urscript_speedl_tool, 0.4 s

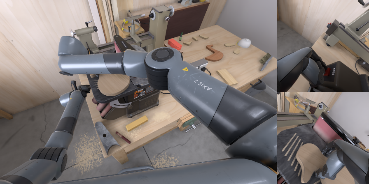R -181 472 474, -1 100 -1, 76 1 65, 48, tips 15 9 123, 26 75 124, 6 73 123, -14 43 56. L -324 694 543, 68 43 60, 73 -45 -51, 0, tips 23 -44 81, 24 -48 124, 6 -44 75, -13 -40 67. Base. Head -7 54. Camera 1581, 0 81 58, 100 0 0

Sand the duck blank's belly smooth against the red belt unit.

speedl(in_tool([-0.006, -0.002, 0.000, -0.01, 0.02, 0.07]), a=5) # right
rq_move(165) # right
set_thumb([0.002, 0.000, -0.002]) # right
set_index([0.000, 0.000, 0.000]) # right
set_middle([0.000, 0.000, 0.000]) # right
set_ring([0.000, 0.000, 0.000]) # right
speedl(in_tool([0.000, 0.000, 0.000, 0.00, 0.00, 0.00]), a=5) # left
rq_move(255) # left
set_thumb([0.000, 0.000, 0.000]) # left
set_index([0.000, 0.000, 0.000]) # left
set_middle([0.000, 0.000, 0.000]) # left
set_ring([0.000, 0.000, 0.000]) # left
set_base([0.000, 0.000, 0.000])
set_head([0.00, 0.00])
